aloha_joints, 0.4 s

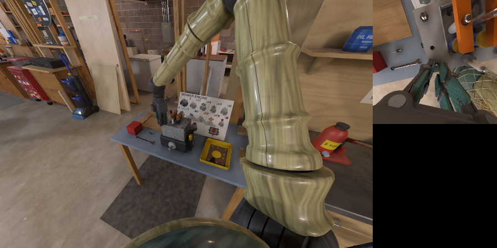R joints 145 18 12 106 -30 -46 -72, 729 -250 215, 0 0 -100, -100 -8 0, 13. Torso joints 600. Base. Head -32 38. Camera 123 -48 681, 67 -42 -62, -53 -85 0
[2.538, 0.306, 0.212, 1.842, -0.531, -0.801, -1.259, 0.11, 0.600, 0.000, 0.000, 0.000, -0.560, 0.663]

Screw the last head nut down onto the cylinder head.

[2.544, 0.183, 0.100, 1.812, -0.301, -0.762, -0.806, 0.08, 0.600, 0.000, 0.000, 0.000, -0.557, 0.662]
